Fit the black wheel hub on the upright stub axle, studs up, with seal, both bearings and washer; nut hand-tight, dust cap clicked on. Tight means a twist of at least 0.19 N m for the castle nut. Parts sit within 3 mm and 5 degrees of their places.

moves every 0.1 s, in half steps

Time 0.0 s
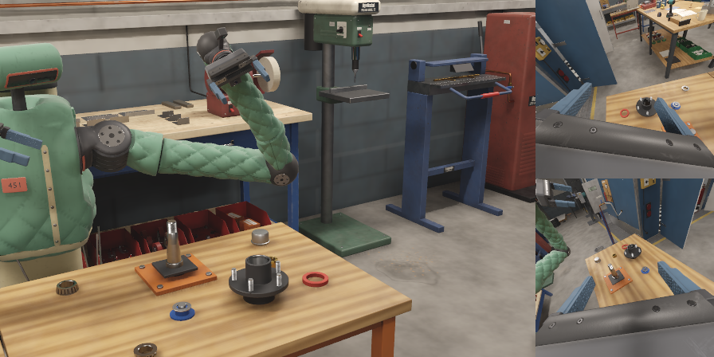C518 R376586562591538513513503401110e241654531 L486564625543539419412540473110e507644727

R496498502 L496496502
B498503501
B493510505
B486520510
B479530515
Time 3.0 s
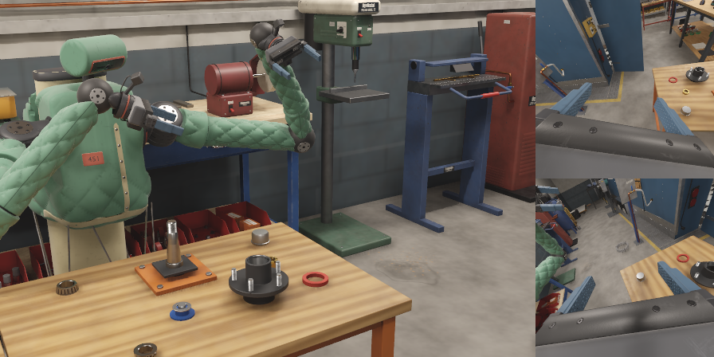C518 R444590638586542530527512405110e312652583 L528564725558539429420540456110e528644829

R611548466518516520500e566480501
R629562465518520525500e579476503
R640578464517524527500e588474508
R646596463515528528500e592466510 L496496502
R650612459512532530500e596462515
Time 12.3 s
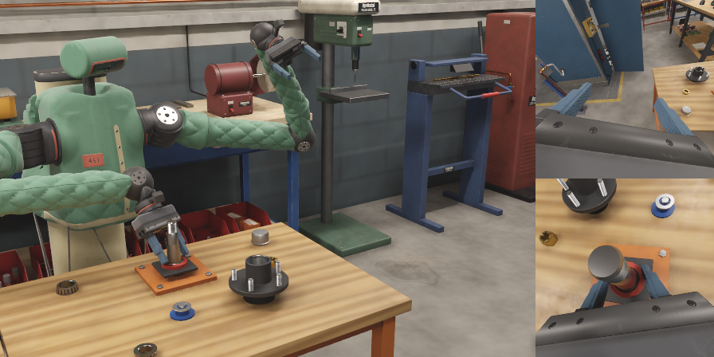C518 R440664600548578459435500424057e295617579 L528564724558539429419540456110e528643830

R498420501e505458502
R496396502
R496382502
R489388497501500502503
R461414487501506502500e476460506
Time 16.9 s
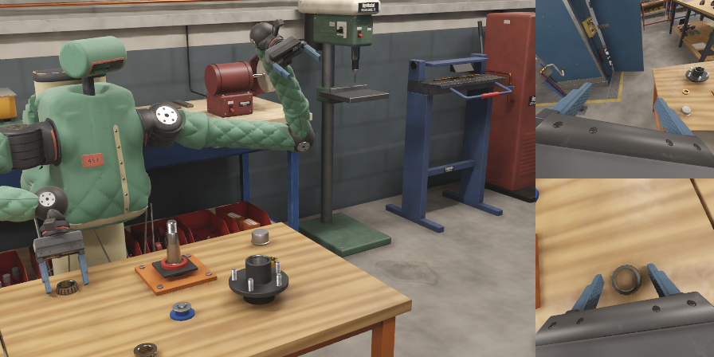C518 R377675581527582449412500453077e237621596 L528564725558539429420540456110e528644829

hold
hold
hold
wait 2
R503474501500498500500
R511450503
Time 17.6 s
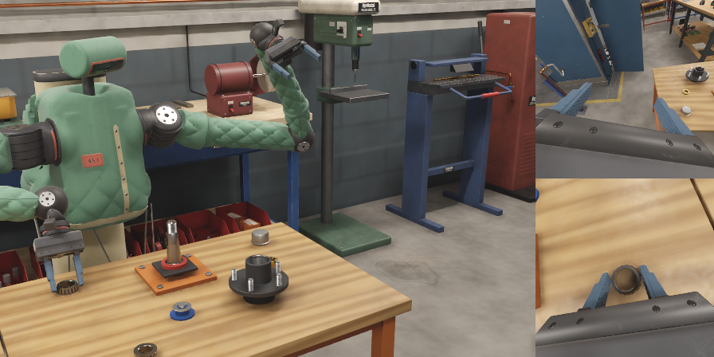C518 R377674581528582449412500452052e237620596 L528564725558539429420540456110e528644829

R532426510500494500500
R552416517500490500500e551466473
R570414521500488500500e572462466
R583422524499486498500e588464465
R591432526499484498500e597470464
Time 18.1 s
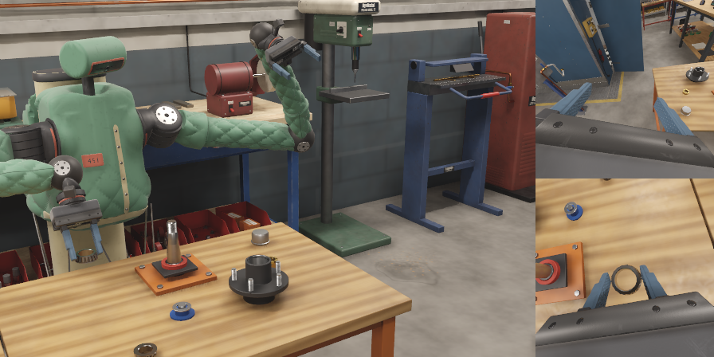C518 R392655585532582452417500445052e251612590 L528564725558539429420540456110e528644830

R592436528499484498500e596470467
R593440530500484500500e599470470
R596446531500482500500e601476473
R597446530499482498500e600474479
R597452530499484498500e602476482
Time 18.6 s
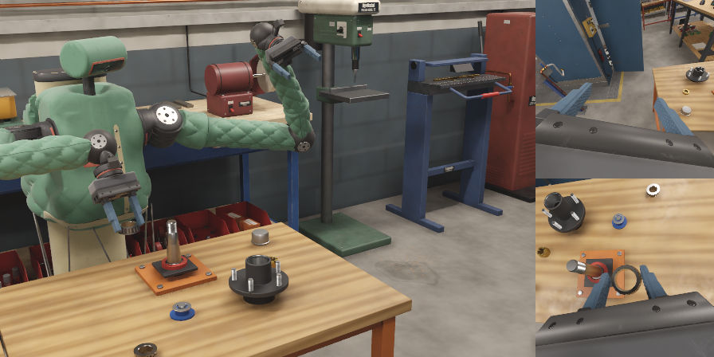C518 R418640593539582457426500433052e275604583 L528564725558539429420540456110e528643829

R597458530500482500500e603480486
R594466527500484500500e598488489
R576486523501486497500e578498493
R550506517499490498500e552506495
R520508508
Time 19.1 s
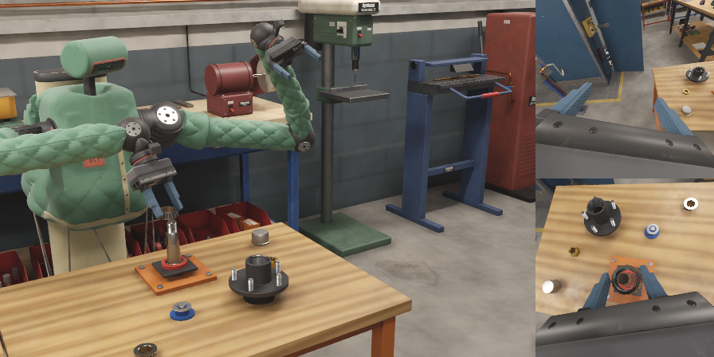C518 R440635599544582462435500424052e296600581 L528564725558539429419540456110e528643830

hold
R496496502
hold
hold
hold
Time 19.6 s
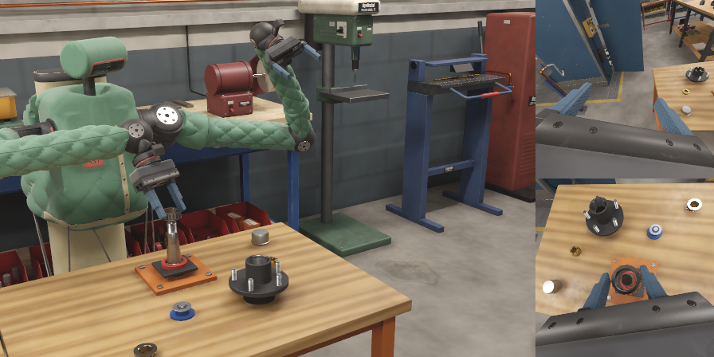C518 R441636599544582462435500424052e297600580 L528564725558539429420540456110e528643830

R498514501
R498534501
R496558502
R496574502e506542494
R497578499e504538495
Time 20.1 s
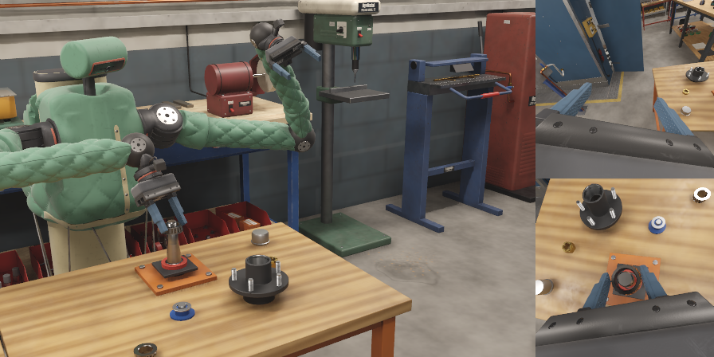C518 R441647600544582462435500424052e297606580 L528564725558539429419540456110e528643830

R497572499
R496552502
R496536502
R496524502
R496524502
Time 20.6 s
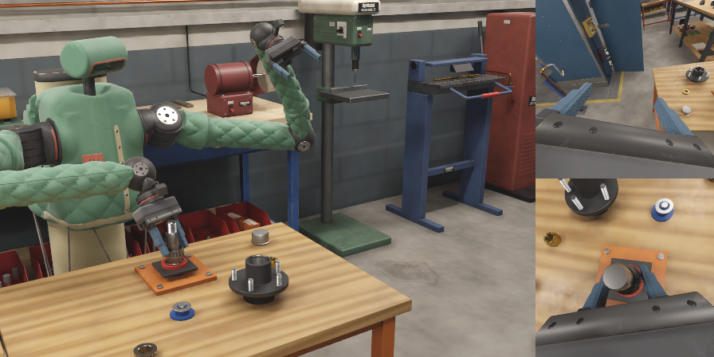C518 R441661599544581462435499424052e297613579 L528564725558539429420540456110e528643830

R498522501
R497520499
hold
R496502502
hold
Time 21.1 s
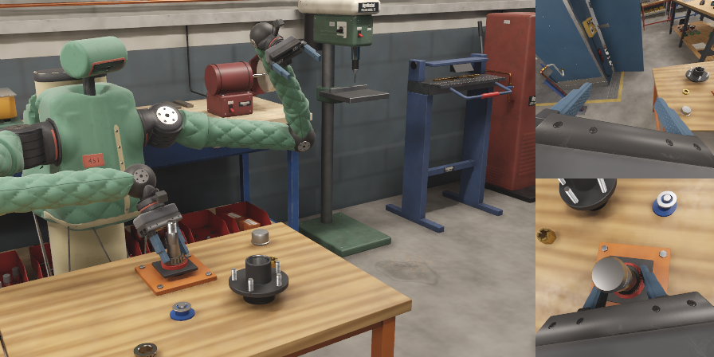C518 R441665599544581462435500424052e297616579 L528564725558539429420540456110e528643830

hold
R498502501500500500520
hold
hold
hold
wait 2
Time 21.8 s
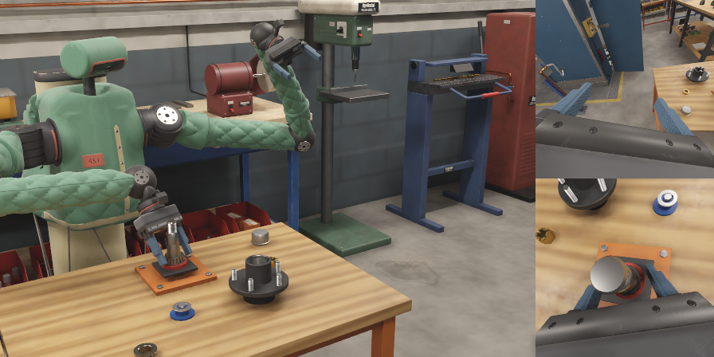C518 R441666599544581462435500424072e297616579 L528564725558539429419540456110e528643830

hold
hold
hold
R497472499e504484500
R499446498500498500503e505470502
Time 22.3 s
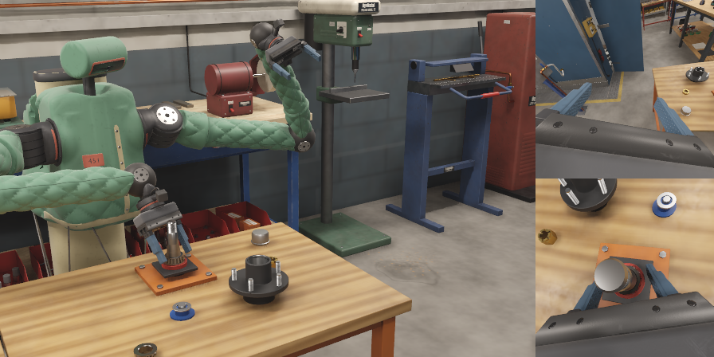C518 R441662599544581462435500424072e297615579 L528564725558539429419540456110e528643830

R511418492500494500500e507460501
R526410481500486500493
R548418463502474499500
R565452452501466502487
R576472443500462500500
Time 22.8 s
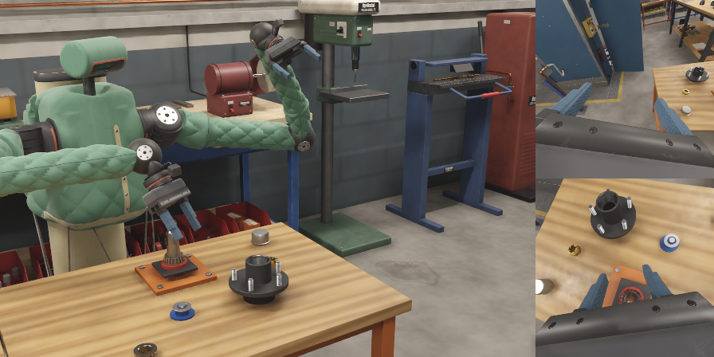C518 R450646593549582471449500414061e300607579 L528564725558539429420540456110e528643830

R578484443500460500495e549510499
R576492443499460498500e552514500
R575492442499460498496
R575496444499460498500
R568500448500464500500
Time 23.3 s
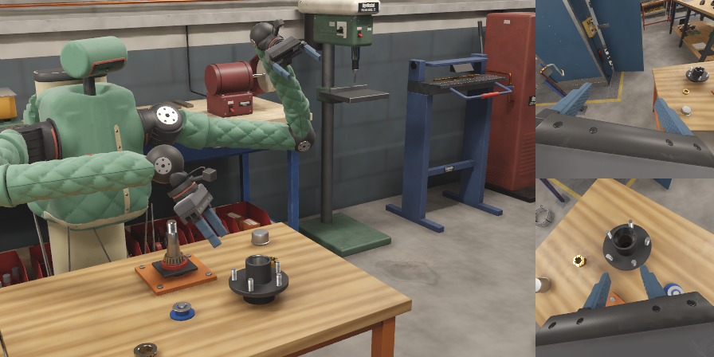C518 R473644576556582492486500401052e314610580 L528564725558539429420540456110e528643830

R554508457500470500500
R539512470501478497500
R518510486
R503502496499498498503
hold
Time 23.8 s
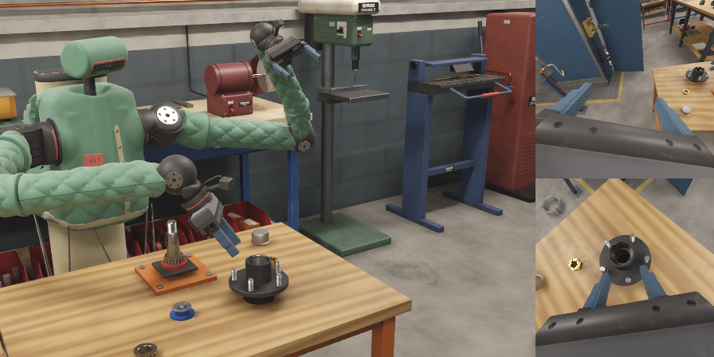C518 R480647571557582500499500400052e323615580 L528564725558539429419540456110e528643830

hold
R497498499500500500495
hold
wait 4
R496496502
R496494502
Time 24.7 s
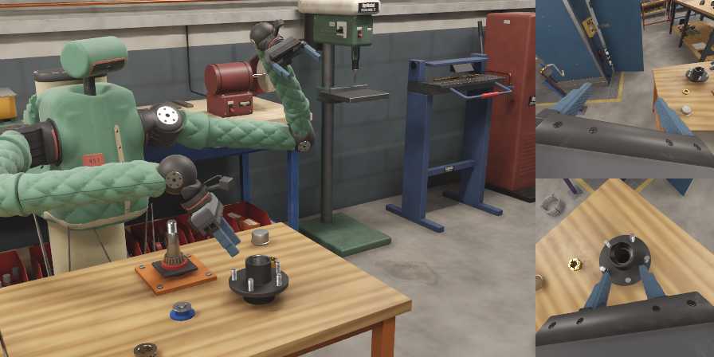C518 R480647571557582500499500400050e323615580 L528564725558539429420540456110e528643830

hold
hold
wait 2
L498500496500502500500
L501504486501504502500
L505508475503506505500e505508484
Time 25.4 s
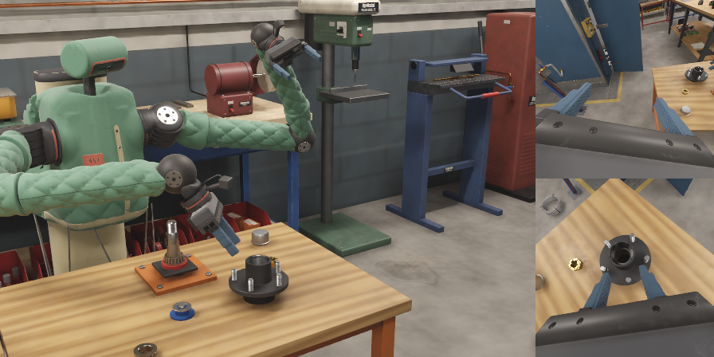C518 R480646571557582500499500400050e323614580 L528565723557540428419540457110e528644829

L506512465504510507500e506510474
L508520455504512507500e507518467
L511526444505514509500e508518460
L511528431506518511500
L510532420507520512500
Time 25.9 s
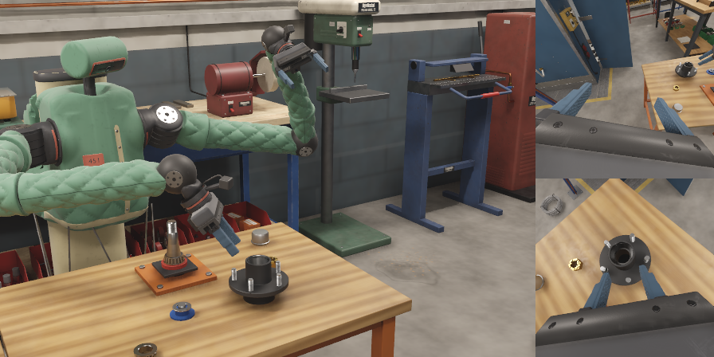C518 R480646571557582500499500400050e323614580 L532571710545547424411535469110e530646821

L507538410508522514500e512518442
L504542401508524514500e512516437
L499546392508526514500e511514431
L492552382508528514500e511512426
L485554379508528514500e509508423
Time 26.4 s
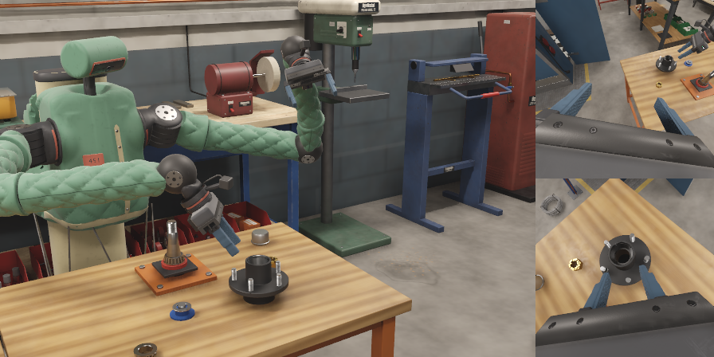C518 R480646571557582500499500400050e323614580 L533584683521558421403524492110e534648805

L479556371509530513500e509506416
L472556366509530513500e509500414
L464560365509528513500e506498409
R496496502 L456564362509528513500e503494403
L451564365510526510500e501486404
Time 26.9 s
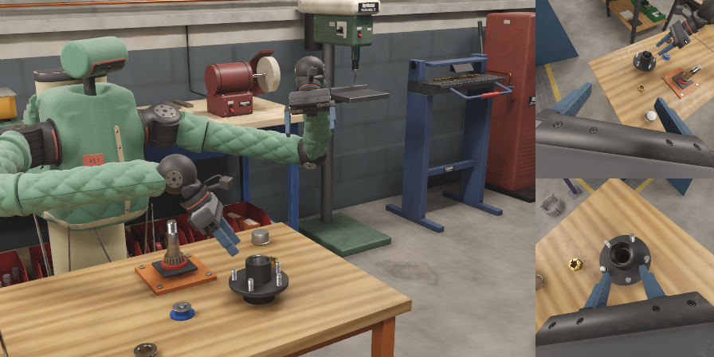C518 R480646571557582500499500400050e322614580 L526600648493566425402511519110e536646784

L448564369509524509500e499480410
L446566373509524509500e497474409
L447568379511522508500e494472408
L450566389509518504500e491470412
L452564397508516502500e489468415
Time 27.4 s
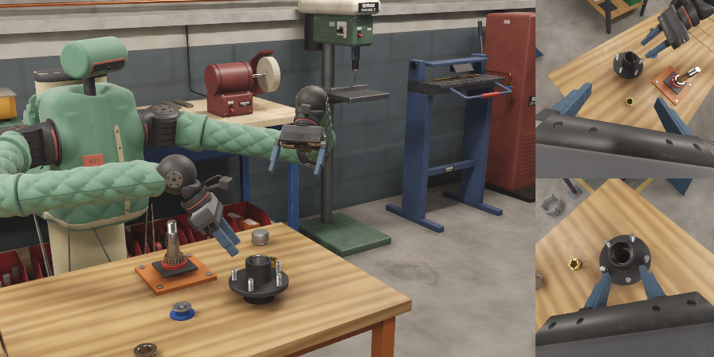C518 R480647571557582500499500400050e322614580 L513619615473572435408501539110e535638762

L454560405510514502500e486464414
L458556413509512500500e485462420
L466556423508510498500e484462427
L475550432507508496500e482464432
L479546439507506496500e480466433
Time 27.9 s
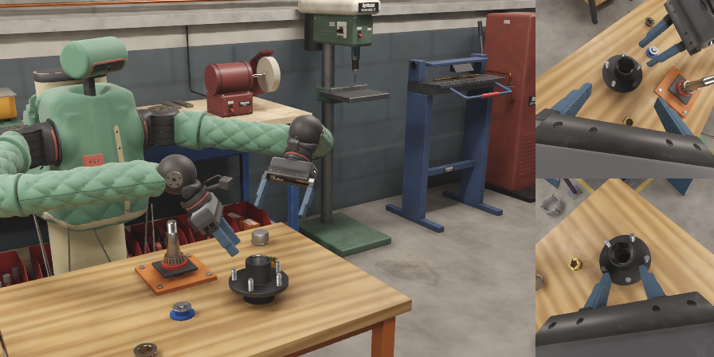C518 R480646571557582500499500400050e322614580 L504635593467577445413497549110e532627745

L485540447506504494500e481464438
L491534457506502494500e482468444
L494528463503502494500e483474450
Re513504502 L497522470503502494500e483480455
L498518476e484482461
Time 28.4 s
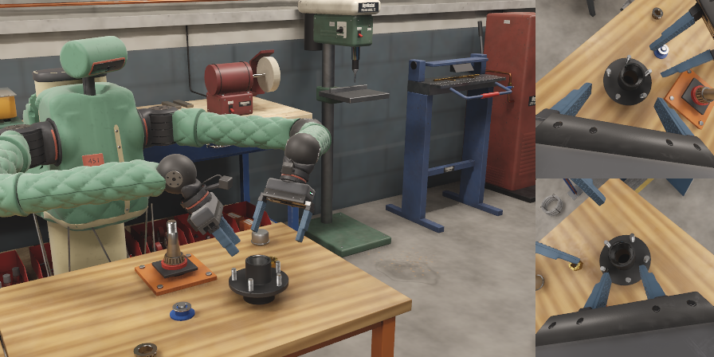C518 R480646571557582500499500400050e322613580 L502644581469581450414499552110e529617734

L500514484503500496500e486492469
L501504488e488492473
L499504494501500497500
hold
hold
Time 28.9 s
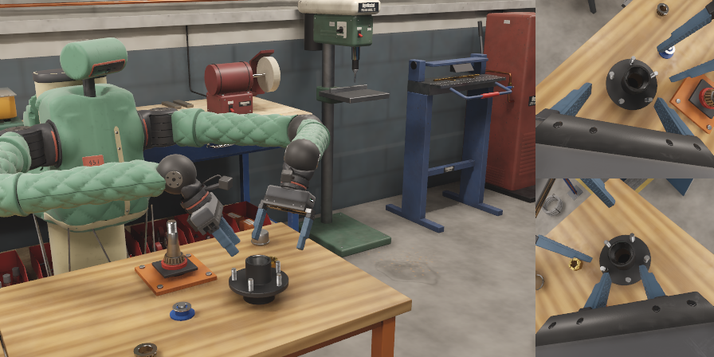C518 R480646571557582500499500400050e322613580 L503647578470582451414500552110e527614731

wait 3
L497494504
hold
hold
L496496502
hold
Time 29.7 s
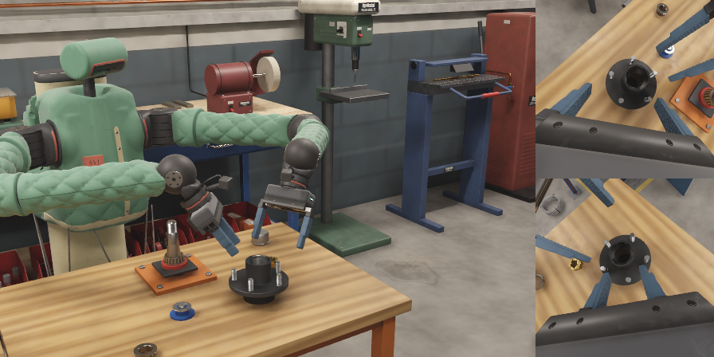C518 R480646571557582500499500400050e322614580 L503646578470582451414500552110e527614732

R498496501500500500480 L498496501500500500460
R498508501 L498506501500500500460
R497526504 L496524500500500500460
R497542504 L496540500500500500460
R499546503 L496548500500500500460
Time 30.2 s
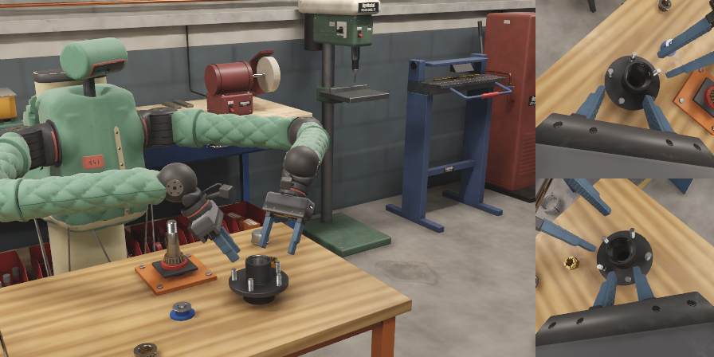C518 R480651571557582500499500400030e322616580 L502651578470582451414500552067e527616732

R498548501 L498548501
R498542501 L498544501
R496536502 L498536501
R496530502 L496530502
R498518501 L496516502
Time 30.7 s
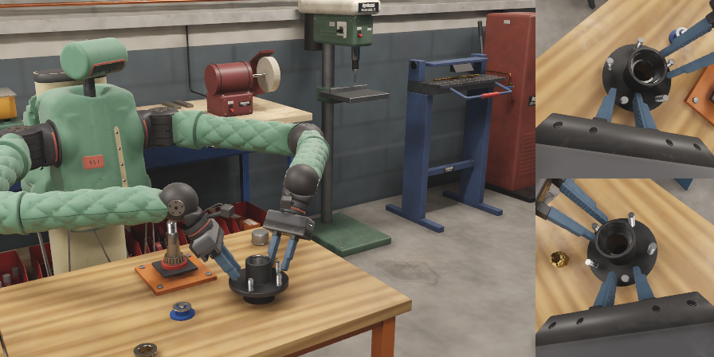C518 R480663571557582500499500400030e322622580 L502663578470582451414500552030e528622732

R498506501
L498498501
R496496502500500500470 L498496501500500500470
L498498501
hold
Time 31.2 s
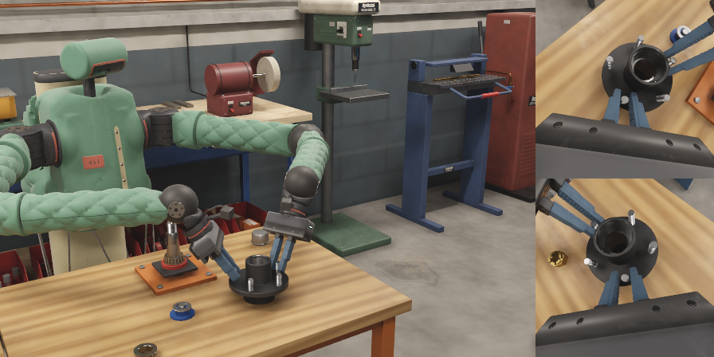C518 R480664571557582500499500400011e322622580 L502664578470582451414500552011e528622732

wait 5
L498496501500500500500
hold
R498490501 L496490502
R496480502 L495480503
R489462506 L489462506
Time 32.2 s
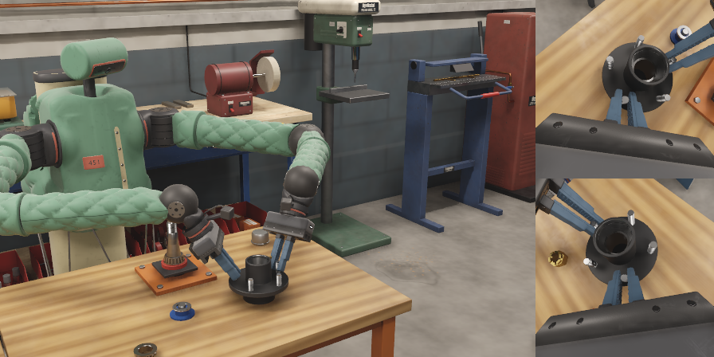C518 R480664571557582500500501400011e322622580 L502664578470582452414499552011e528622732

R482440512 L479440511
R467424520e486470499 L466422521
R453414527 L454414529
R446416531 L448416530
R444424530 L444422532
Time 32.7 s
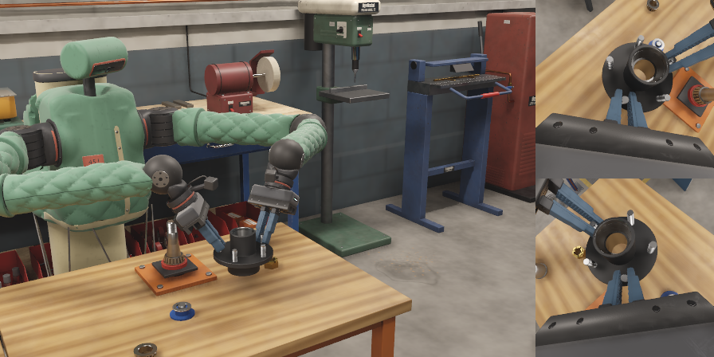C518 R470646577557582500499501400011e313614579 L492646584470582451414499552011e529614735

R442434531 L444432532e499474503
R440436532496498497500 L443434533e499474503
R437436536 L439436535497502499500e499478503
R434434537 L436434537e498480501
R434436537 L436436537e497480499
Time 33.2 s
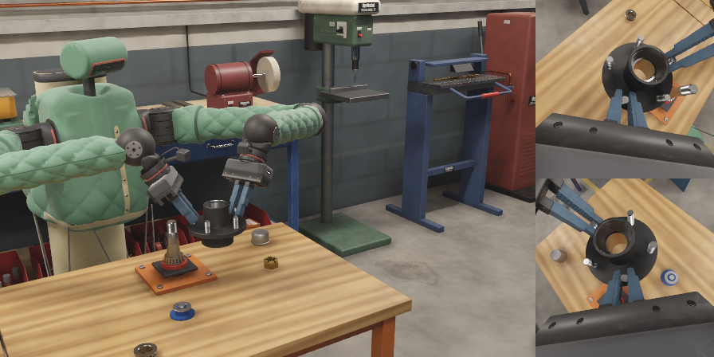C518 R454632585557582500499500400011e299607579 L477632592470582451414500552011e530605739

R434440537 L436438537497500499500e497480499
R434442537 L436442537e496480497
R432444538497500499500 L435444539e495480496
R430448539 L433446540e495480496
R430452542 L431452541497502499500e494480494
